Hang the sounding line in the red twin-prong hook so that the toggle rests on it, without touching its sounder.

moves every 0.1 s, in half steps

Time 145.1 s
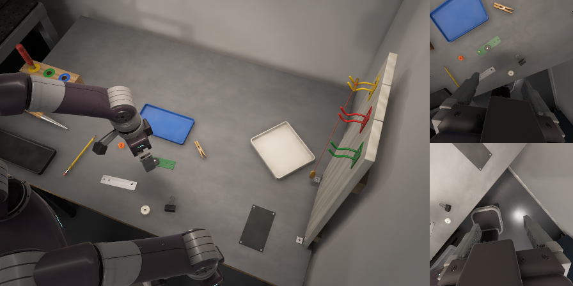C560 R482717286499600501552501415094e427626267 L438718365499600499553500415094e381627347

R498498500 L498498500
B501500496
B503499485
B505499470
B508498456
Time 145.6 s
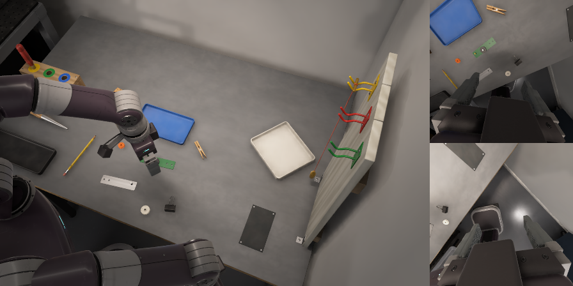C560 R483717280499600500547501412094e427626264 L444718361499600499548500412094e384627347

B510497444
B512496434
B513496427
B514496423
B514497423
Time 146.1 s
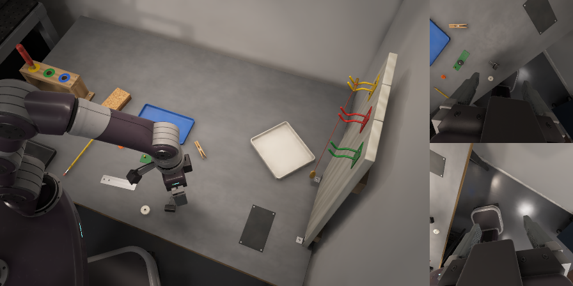C560 R484717251499600501524501403094e425626250 L466718339499600500524500403094e404627341

B513497427
B512497434
B511497444
B508498456
B505498470
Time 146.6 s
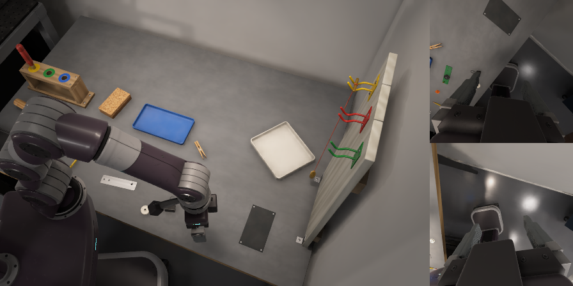C560 R480717229499600501505501400094e421626239 L479718319499600500505500400094e420627331

B503499485
hold
hold
L511492509501500492468 B500500500
L523484514503500484500
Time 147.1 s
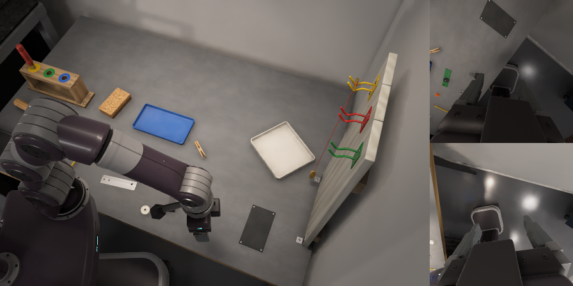C560 R479717226500600501502501400094e420626237 L482717317503600500502500400062e421627330

L536474521504500472500
L547466528505500463500
L553460532507500461500
L555458533506500459500
L555458533504500459500
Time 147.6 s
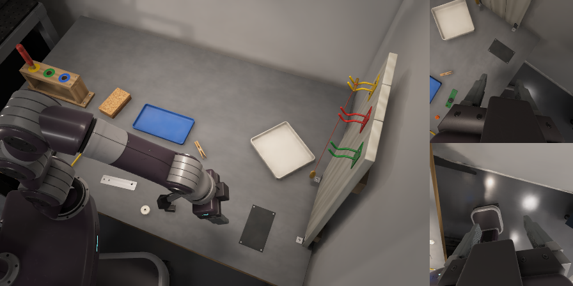C560 R479717226500600501502501400094e420626237 L495709324533594505503504400062e415624332

L555456533504502459500
L555454533504502459500
L555452535502502460500
L555450535502502458500
L555448537502504458500
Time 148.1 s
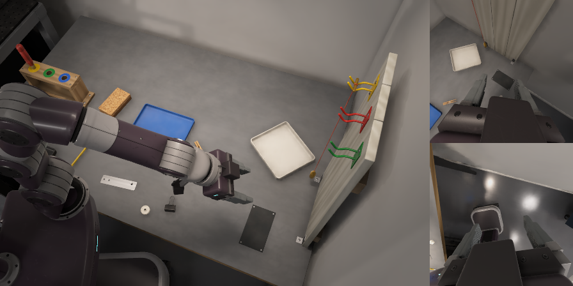C560 R479717226500600501502501400094e420626237 L508698332561579507503506400062e411623335

L554444539500506458500
L552442540499508462500
L541454533497506470500
L528464526498504480500
L520472520499504484500
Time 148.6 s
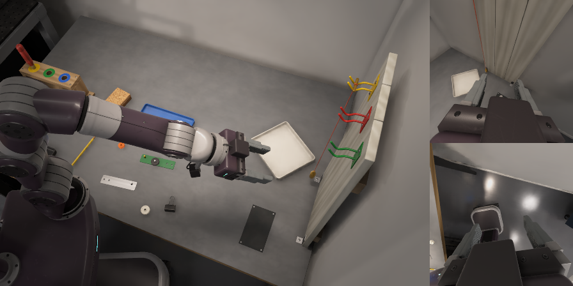C560 R479717226500600501502501400094e420626237 L520686341581558503500505400062e411623338

L518476519499504486500
L516478517499504488500
L516476517497506488500
L529462528496510482500
L544442540494514472500
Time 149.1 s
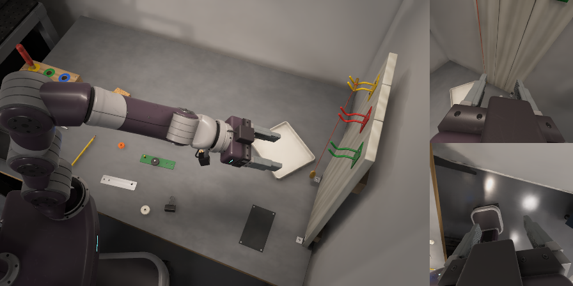C560 R478717226500600501502501400094e420626237 L526681345588548499496504400062e413622340

L553426550493516466500
L551420554491520467500
L549418556491522467500
L549416558491522467500
L547412558489524469500
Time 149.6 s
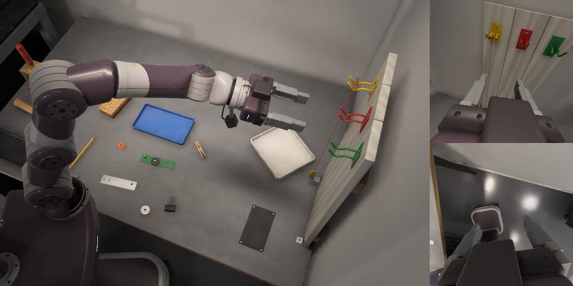C560 R479717226500600501502501400094e420626237 L539661359596521480479500402062e422626349

L545412558489524469500
L537426551492522473500
L526442540494516478500
L514462523497510486500
L503480508497504492500
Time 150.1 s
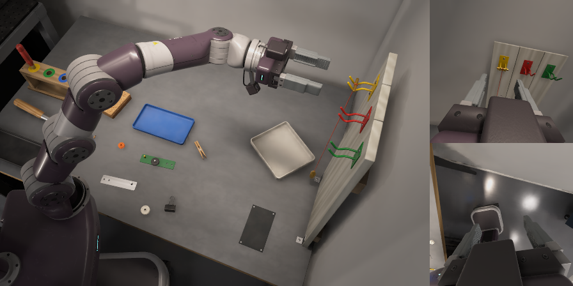C560 R479717226500600501502501400094e420626237 L548645370593502462462500407062e433635361

hold
hold
L500496500
hold
hold
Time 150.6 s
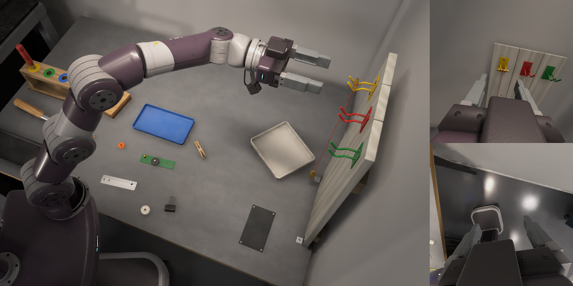C560 R479717226500600501502501400094e420626237 L548645371593500462462499407062e433636361

hold
hold
hold
L496496498
hold
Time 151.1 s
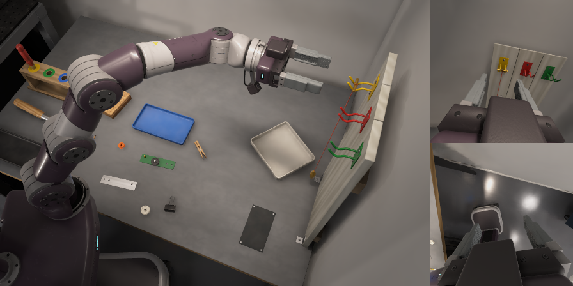C560 R479717226500600501502501400094e420626237 L548645370593500462462499407062e433636361

L496496498
hold
L496498498
hold
L502498496
L515498489502498498500
L530498479
L546500474
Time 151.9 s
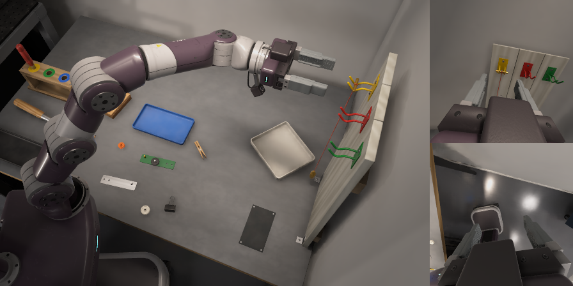C560 R478717226500600501502501400094e420626237 L551645368593500463463501407062e435637360

L552500473500498500500
L550500476
L540496480
L527496488
L515496493
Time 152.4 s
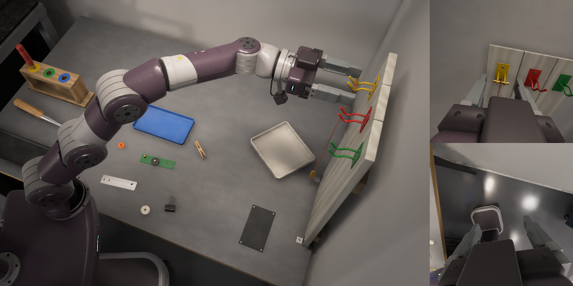C560 R479717226500600501502501400094e420626237 L563645363593500463463500407062e444645360

L506498495
L502498498
hold
hold
hold
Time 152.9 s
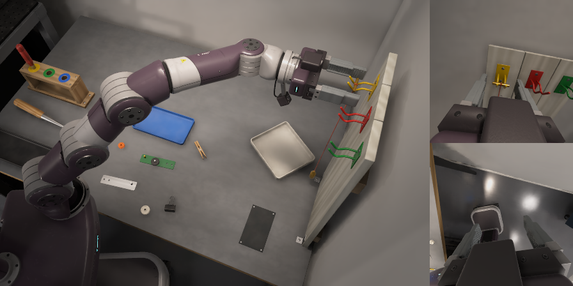C560 R479717226500600501502501400094e420626237 L565645363593500464464500407062e446646360

L496498500500500500460
L496496500500500500460
L496496498500500500460
L498498498500500500490
L498498498500500500490
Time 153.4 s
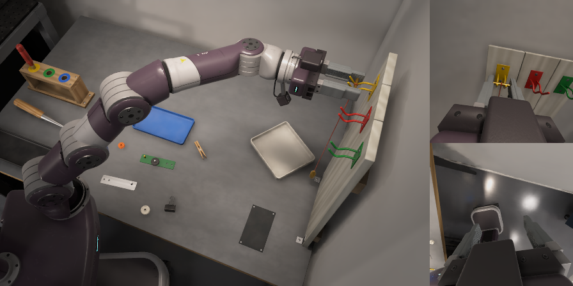C560 R479717226500600501502501400094e420626237 L564645363593500464464500407034e446646360

L498498500500500500490
L496494500
L492488501
L490478501
L486472503
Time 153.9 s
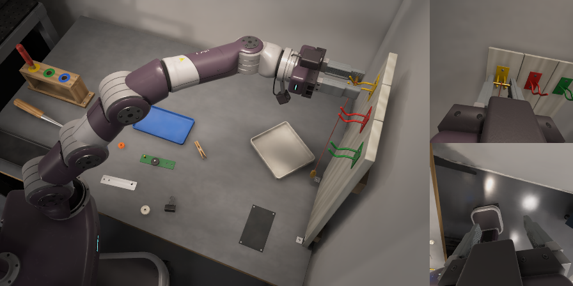C560 R479717226500600501502501400094e420626237 L564643363593500464464500407034e445646360

L484470503
L484476503
L484484503
L484492505
L484496503
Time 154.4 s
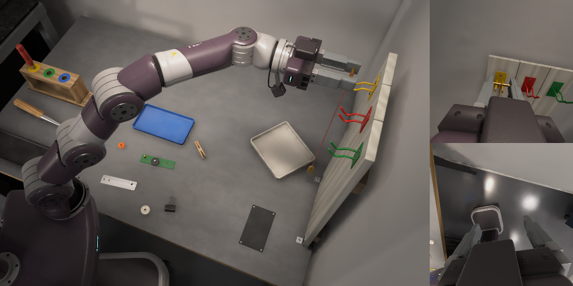C560 R479717226500600501502501400094e420626237 L561638364593500464464500407034e442643360

L484496501500502500500
L482498496
L477498488
L474496480
L474496476
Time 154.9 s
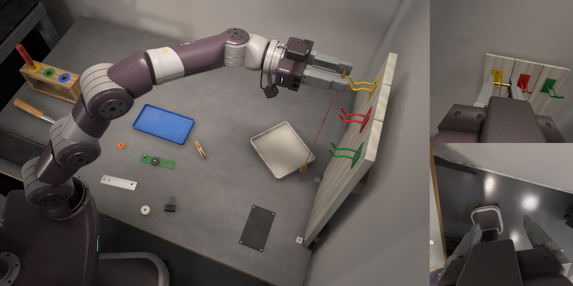C560 R479717226499600501502501400094e420626237 L556638362593500463463500407034e438638358

L476498476
L480498476
L484498473
L485498471
L485498471
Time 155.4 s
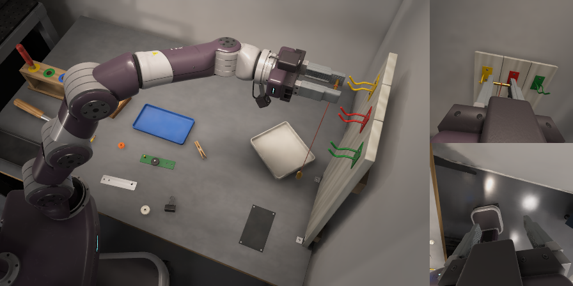C560 R479717226499600501502501400094e420626237 L552638356593500463463500407034e433633354

L486498473
L486496473
L488498473
L488498475
L490500481
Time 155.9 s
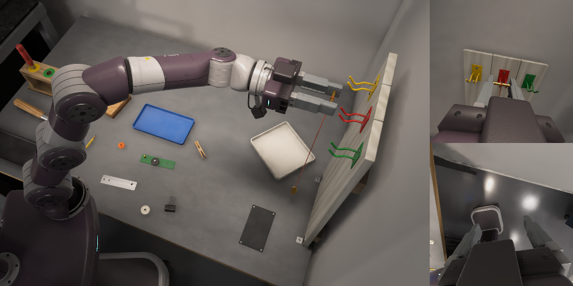C560 R479717226500600501502501400094e420626237 L549638349593500463463500407034e429630350

L493498489
hold
hold
hold
hold
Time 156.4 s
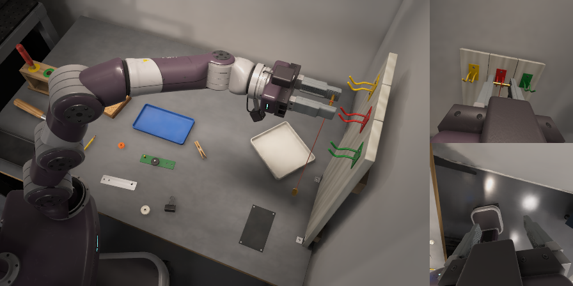C560 R479717226500600501502501400094e420626237 L548638348593500463463500407034e429630350

hold
hold
L502496498
L508496495
L509498493
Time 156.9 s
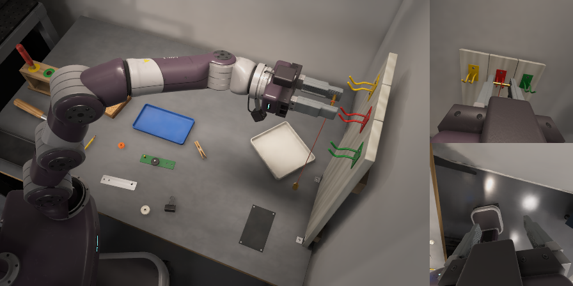C560 R478717226500600501502501400094e420626237 L549638347593500463463500407034e429630350

L509498493500498498500
L510498495
L510498495
L510498495
L510498495
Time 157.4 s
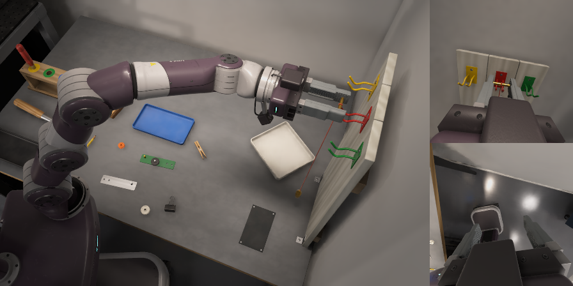C560 R479717226500600501502501400094e420626237 L552638346593500464464500407034e432632349

L510500495
L510506495
L510512495
L508518495
L506520495
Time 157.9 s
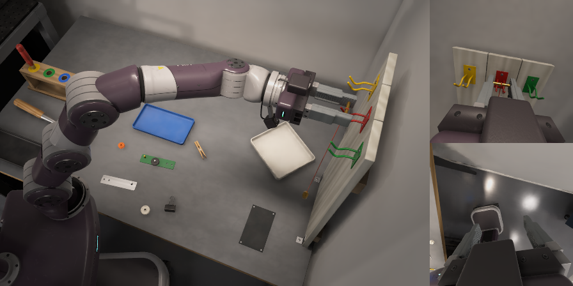C560 R479717226500600501502501400094e420626237 L556641345593500464464500407034e435634349

L506520495
L502516498
L498510500
L496502500
hold
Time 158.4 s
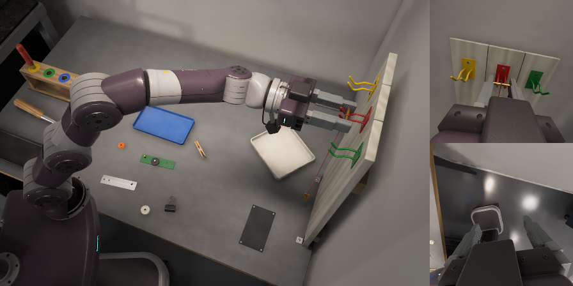C560 R479717226500600501502501400094e420626237 L557645344593500464464500407034e436635349

hold
hold
hold
hold
L498498500500500500528
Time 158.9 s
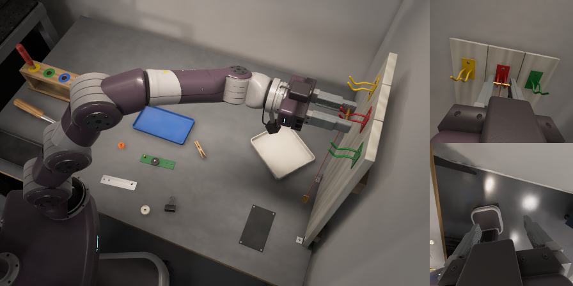C560 R479717226500600501502501400094e420626237 L557645344593500464464500407034e436635349

hold
hold
hold
hold
hold
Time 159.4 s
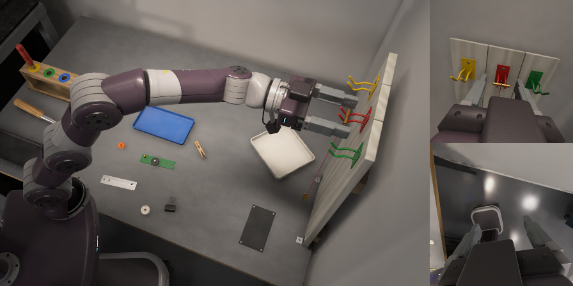C560 R479717226500600501502501400094e420626237 L557645344593500464464500407062e436635349

L494498501
L484498503
L473498510
L451498518
L434498526
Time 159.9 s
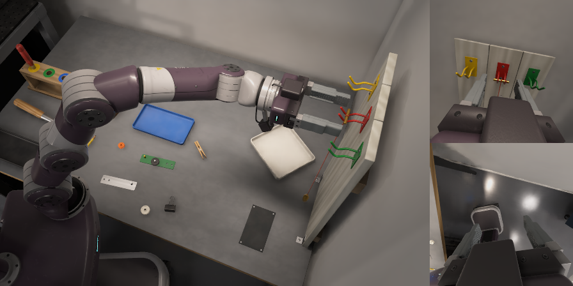C560 R479717226499600501502501400094e420626237 L552645346593500464464500407062e432632350

L424498529
L426498529
L440498523
L459500516
L479500508
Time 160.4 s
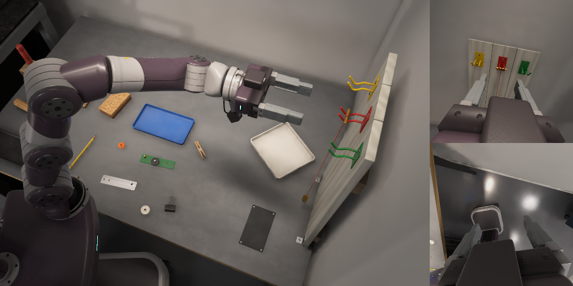C560 R478717226500600501502501400094e420626237 L535645352593499464464500407062e420625350

hold
hold
hold
hold
hold
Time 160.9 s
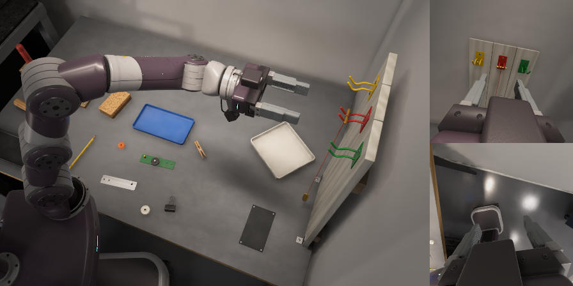C560 R479717226500600501502501400094e420626237 L535645353593500464464500407062e419625350

hold
hold
hold
hold
hold
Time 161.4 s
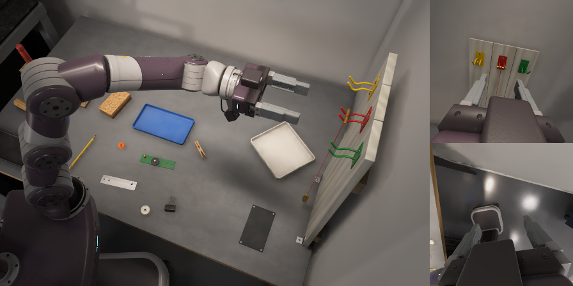C560 R479717226500600501502501400094e420626237 L535645353593500464464500407062e419625350

hold
hold
hold
hold
hold
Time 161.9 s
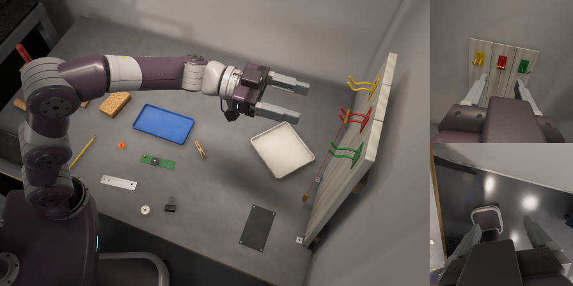C560 R479717226500600501502501400094e420626237 L535645353593500464464500407062e419625350

hold
hold
hold
hold
hold
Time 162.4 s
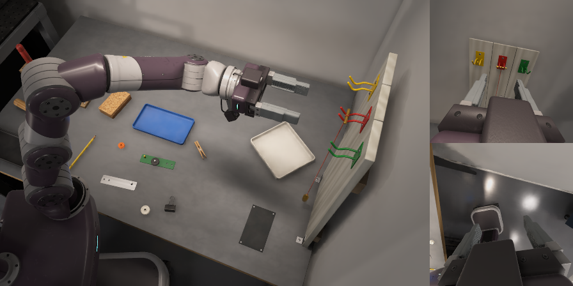C560 R479717226500600501502501400094e420626237 L535645353593500464464500407062e419625350

hold
hold
hold
hold
hold
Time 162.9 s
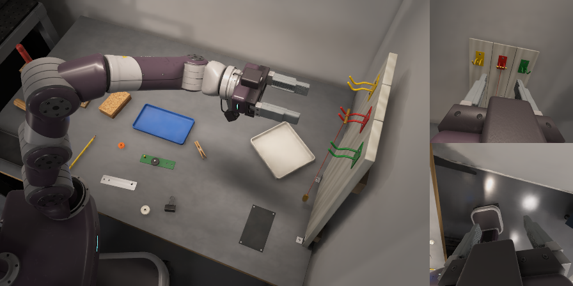C560 R479717226500600501502501400094e420626237 L535645353593500464464500407062e419625350

done
